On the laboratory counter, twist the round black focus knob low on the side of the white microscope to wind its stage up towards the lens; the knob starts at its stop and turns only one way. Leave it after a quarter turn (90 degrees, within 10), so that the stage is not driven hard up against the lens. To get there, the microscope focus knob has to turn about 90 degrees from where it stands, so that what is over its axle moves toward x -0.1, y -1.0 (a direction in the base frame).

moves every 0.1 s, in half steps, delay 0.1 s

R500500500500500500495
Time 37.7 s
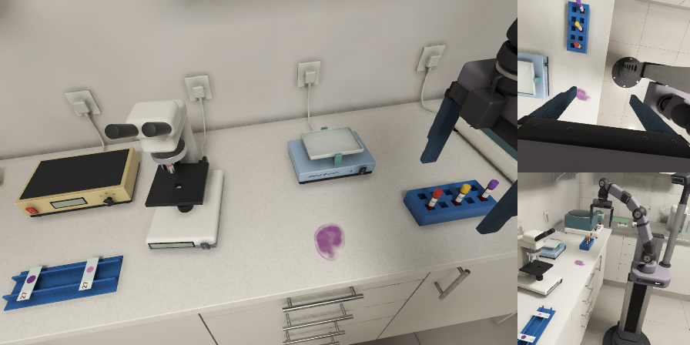C545 R571585323500600501517501402128e566551257

R487506503499506506500
R469516510495514513489
R447530520490522520500
R423540527484532529489
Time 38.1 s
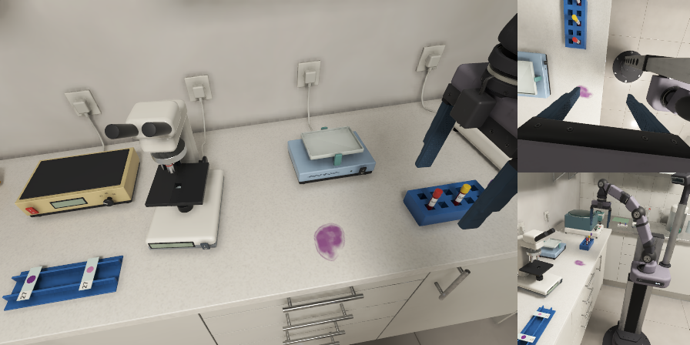C545 R565588325491600498508498400112e566553260

R412544531481538533500
R409546534479538532489
R411544536477538532500
R410542538477538534490
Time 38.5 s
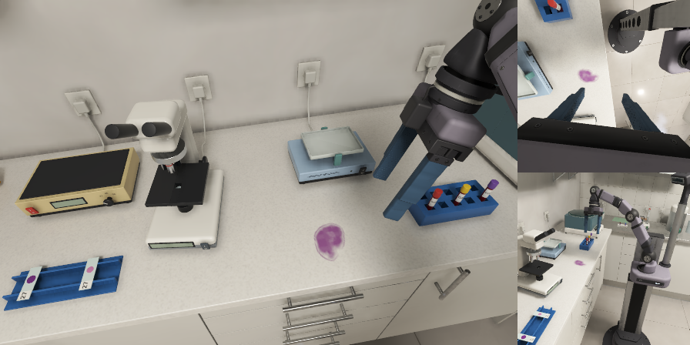C545 R545598333465593489482481403090e566559270

R412540539475538534500
R412538539473538531489
R411534545473538531500
R411534547473536533489
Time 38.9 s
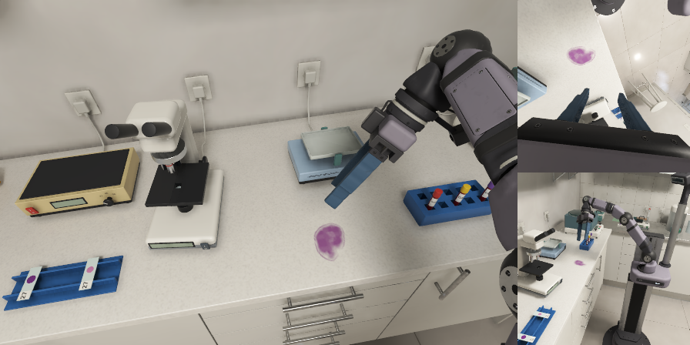C545 R526606342440579485463456418069e565566279

R414530548473536533500
R414528549471536531496
R411526553471536531500
R410524557471536533500
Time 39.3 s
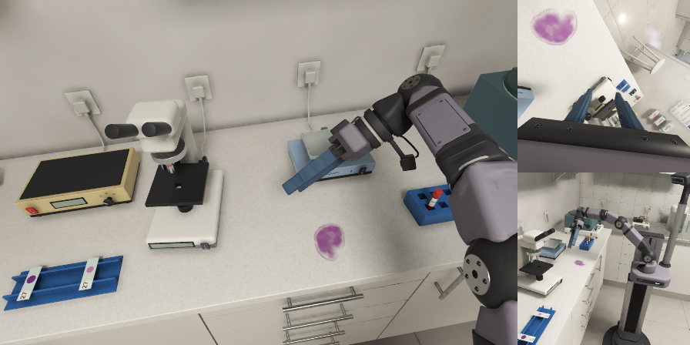C545 R505613355418556489458428444054e564574286

R414522558471536533500
R418520559471534533500
R418520560471534533500
R417520562471536531500
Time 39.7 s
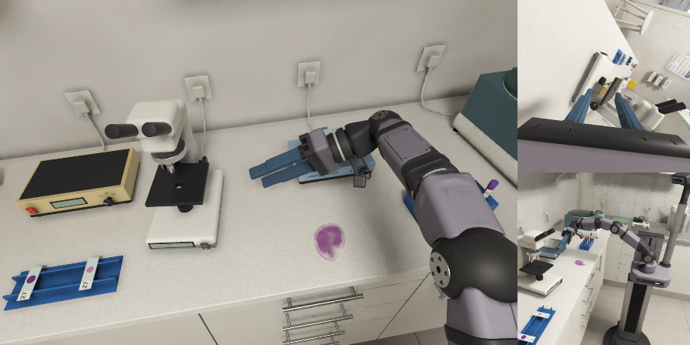C545 R489617366407536499467411469054e560583292

R419520563469536530500
R421522563469536530500
R428524559472534527500
R441522547477530522500
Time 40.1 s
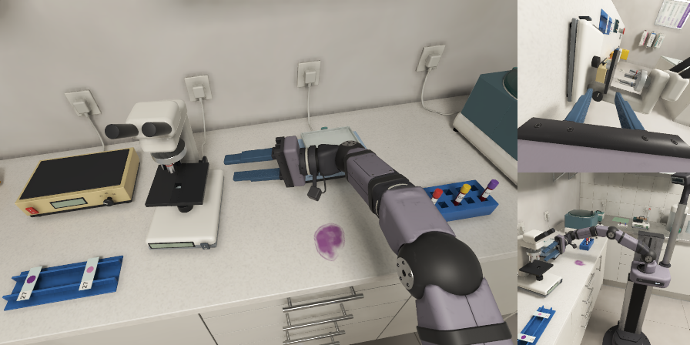C545 R472622379403516517483401498054e553591295

R456516534485522515500
R473512523490516510500
R485508513492510507500
R493502505
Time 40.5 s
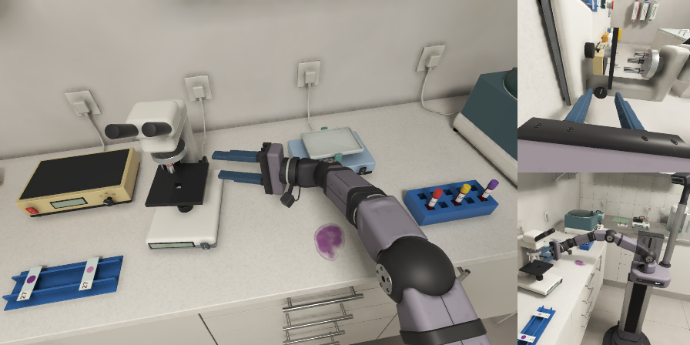C545 R466625385404509527493401509054e549594295

R497500504
R500500502
hold
hold
R488506508500504500500
